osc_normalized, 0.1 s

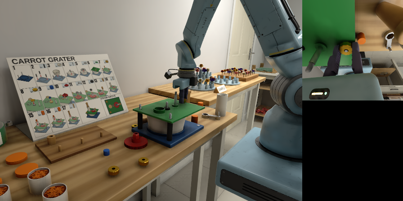R 427 0 107, 0 0 -100, 17 -99 0, 25. Camera -3 691 328, 64 -72 -28, -75 -67 2

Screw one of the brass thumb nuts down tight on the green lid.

[-0.014, 0.001, 0.000, 0.000, -0.002, -0.301, 0.52]
